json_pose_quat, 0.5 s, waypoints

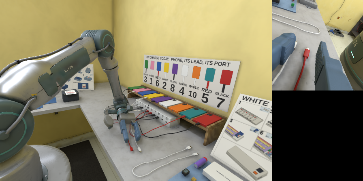R 360 219 45, 4 -95 -31, -99 -8 12, 40. Base. Camera 275 -291 426, 21 94 -28, 98 -21 4
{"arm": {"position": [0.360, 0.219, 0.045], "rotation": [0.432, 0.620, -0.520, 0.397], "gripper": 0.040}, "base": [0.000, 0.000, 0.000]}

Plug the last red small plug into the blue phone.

{"arm": {"position": [0.369, 0.196, 0.020], "rotation": [0.433, 0.621, -0.520, 0.397], "gripper": 0.016}}
